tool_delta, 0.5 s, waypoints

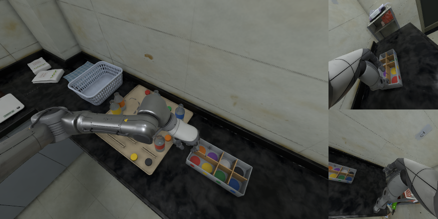R 275 264 -76, 0 100 0, 81 0 58, 104, tips 9 -10 133, 25 112 135, 7 113 135, -11 113 131. L 74 553 223, 11 99 -2, -95 11 28, 13, tips 15 -30 134, 17 -72 135, 7 -47 80, -11 -44 71. Base. Camera 1470, -2 80 60, 100 3 0

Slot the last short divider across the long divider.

R500500500 L471664465497494437501t500500500i500500500m500499499r500500500 B500500500
